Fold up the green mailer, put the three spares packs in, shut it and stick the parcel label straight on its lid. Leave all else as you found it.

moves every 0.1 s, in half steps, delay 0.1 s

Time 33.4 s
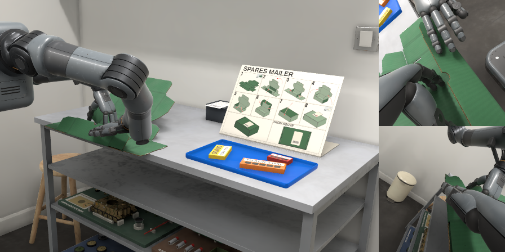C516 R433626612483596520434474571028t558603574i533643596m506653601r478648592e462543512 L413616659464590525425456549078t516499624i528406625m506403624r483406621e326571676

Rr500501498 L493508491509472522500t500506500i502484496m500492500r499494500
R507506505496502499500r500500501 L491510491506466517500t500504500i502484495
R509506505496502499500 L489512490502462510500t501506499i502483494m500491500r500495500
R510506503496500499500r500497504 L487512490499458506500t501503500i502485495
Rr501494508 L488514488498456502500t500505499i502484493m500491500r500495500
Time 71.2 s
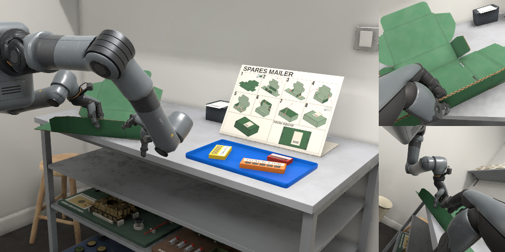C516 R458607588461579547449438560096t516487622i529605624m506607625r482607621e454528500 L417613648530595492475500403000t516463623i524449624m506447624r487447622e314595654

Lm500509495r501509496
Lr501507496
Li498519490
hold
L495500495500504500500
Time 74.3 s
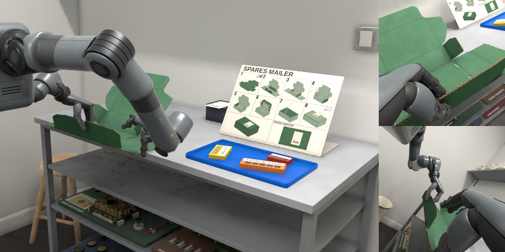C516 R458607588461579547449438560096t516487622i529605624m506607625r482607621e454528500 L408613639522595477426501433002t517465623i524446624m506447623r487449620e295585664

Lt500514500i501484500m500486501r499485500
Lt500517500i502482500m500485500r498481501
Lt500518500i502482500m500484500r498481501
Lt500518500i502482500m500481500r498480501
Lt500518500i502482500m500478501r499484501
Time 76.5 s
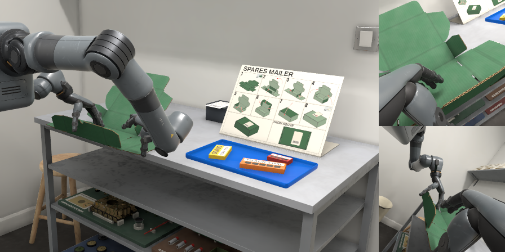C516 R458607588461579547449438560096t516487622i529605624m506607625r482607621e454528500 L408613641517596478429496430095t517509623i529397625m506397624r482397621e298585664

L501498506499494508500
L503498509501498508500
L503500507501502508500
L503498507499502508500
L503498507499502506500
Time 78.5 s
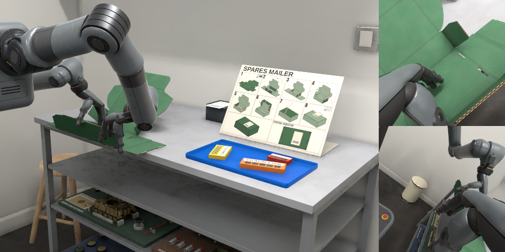C516 R438612587485598514427479565068t517509627i527589628m506598625r483600621e453516501 L410613647488597478427476436095t517509623i529397625m506397624r482397621e313580671

Ri501513497 L503502505501504506500
R497502504i501513497 L501502506501506506500
Ri501510497 L501502506499506508500
R500500500t500497499i501509497 L503500505499504508500
Ri501508497 L506502503501504506500t499500500
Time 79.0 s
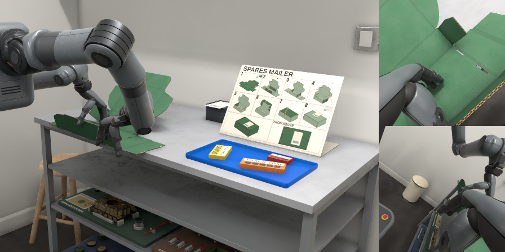C516 R436615590485598514427479565083t517495624i528591627m506599624r483600621e454523501 L411613649480596479426471439095t517509623i529397625m506397624r482397621e317578672

L505506505501504504500
L503514505499504504500
L502522502
L504530503
L504524503
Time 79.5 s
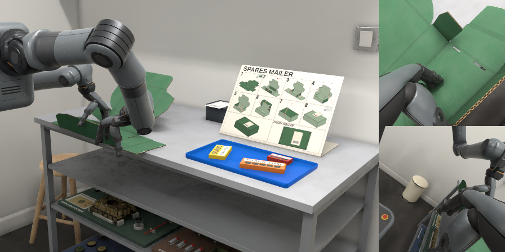C516 R436615590484598514427479565086t517494624i528595627m506599624r483600621e454523501 L412616650475595479425468442096t516510623i529397625m506397624r482397621e319578672

L502520500t501494502
Lt501492502m500497500
Lt502490503m500496501
Lt502488503
Lt502490503m500494501
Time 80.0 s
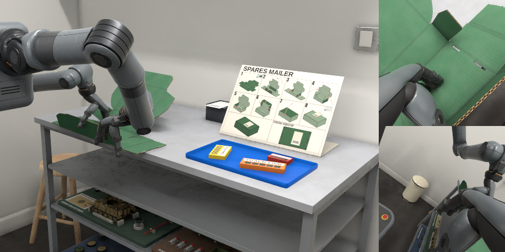C516 R435615590485598514427479565086t517494624i528595627m506599624r483600621e454523501 L412617650476595480425469441096t516514621i529397625m506400624r482397621e319578672

Lt502490503
Lt502493502m500492501
Lt502496500m500492500
Lt502497500m500491500
R508500515500502500500 Lm500490500
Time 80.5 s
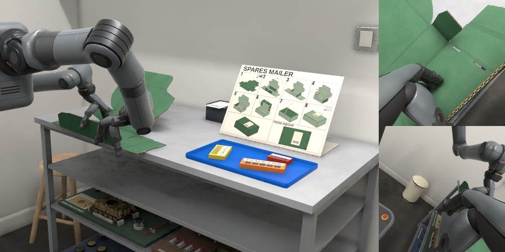C516 R435615590485598514427479565086t517494624i528595627m506599624r483600621e454523501 L412617650477595481425470442091t516507623i529397625m506401625r482397621e319578672

R516500543500508500500 Lm500489500
R527500565500512500500
R542500567 Lt502498501m500488499
R549500562 Lm500487499
R551500562
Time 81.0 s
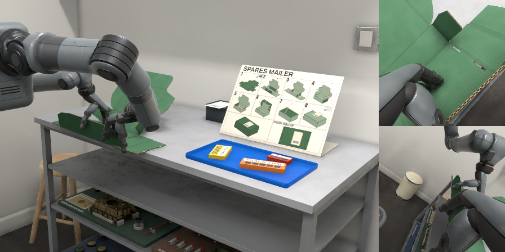C516 R441615601486598515431479569086t517494624i528595627m506599624r483600621e458532504 L412617650477596481425470441090t517506623i529397625m506401625r482397621e319578672

R545502565 Lt501501500m500486499
R536500570 L500516500495500505500t499504500m500486499
R519500572 Lt499505500m500485499
R501500573 Lm500485498
R480502568 Lt499501500m500484498
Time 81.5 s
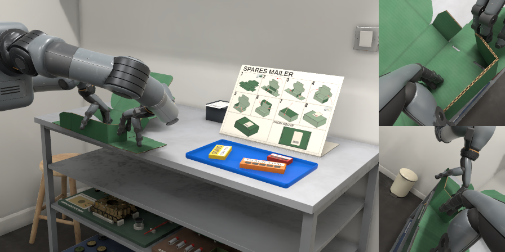C516 R451615618485598515431479569086t517494624i528595627m506599625r483599621e463545517 L413617650477596482425470441093t518508623i529397625m506400625r482397621e319578672

R461500559
R445500544 Lm500484498
R434500524i501505498 Lm500483498
R444502510i501507497
R471502504i501508496
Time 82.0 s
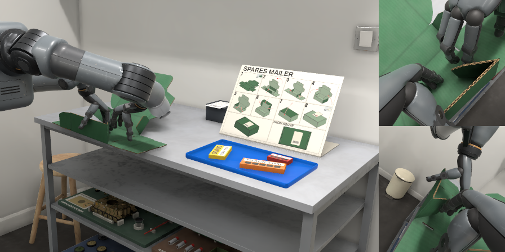C516 R439615632486598515431480570086t517494624i528594627m506599624r483599621e466550527 L413617650477596482425470441095t517509623i529397625m506399625r482397621e319578672

R495486503i501509495 L500518502m500482497
R505452505500500502500i501507495
R514436498i501505496
R529452480i500502499 Lm500482497
R544476464i500497502
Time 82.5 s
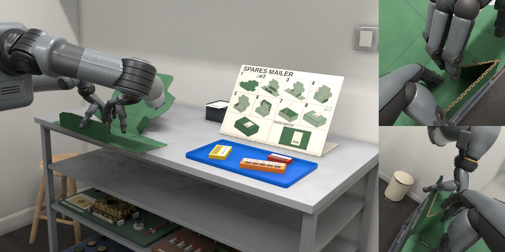C516 R436606632486598515431479570090t517494624i529604622m506599624r483599621e466545526 L413617650477596482425471441096t517509623i529397625m506396624r482397621e319578672

R552490453i499495503
R554496450i499495503
R556498450 Lm500485498
R550502449502502502500t500496499i500500501m500504500r500504500
R538506447507504507500t500493498i501507499m500508500r499507500 Lm500486498
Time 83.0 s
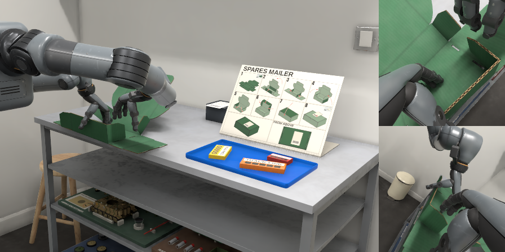C516 R448602619486598515431479570088t517494624i528599624m506599624r483599621e463538515 L412617650477596482425471441096t517509623i529397625m506396624r482397621e319578672

R525512445514508514500m500507500
R511516443521510519500r500504500
R503520442523512520500
R500522443523512522500 Lm500487498
R500522443525512522500e478478472
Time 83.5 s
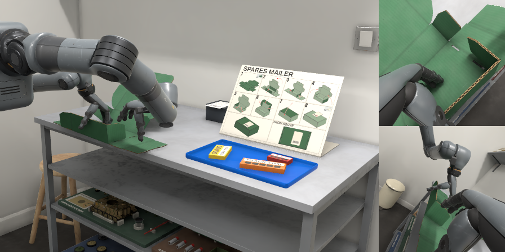C516 R453604604475592532441460570096t516488622i529606623m506607625r482607621e456530502 L412617650477596482425471441096t517509623i529397625m506396624r482397621e319578672

R500524443525514522500e481482477
R501518456520512517500e488492486 Lt501499500
R501510478511506510500
Lm500488499
R501504504 Lt500501500
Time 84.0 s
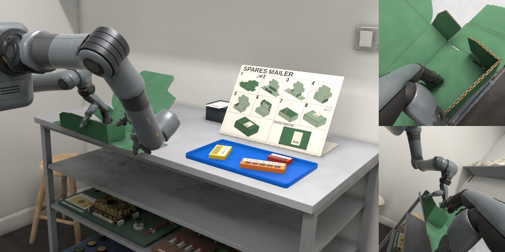C516 R452607592466579551456438565096t517488622i529606623m506607625r482607621e452527497 L412617650477596482425471441095t517508623i529397625m506396624r482397621e319578672

hold
hold
hold
Lm500493499r500502500
Lt500494502i500503501m500500501r500505500
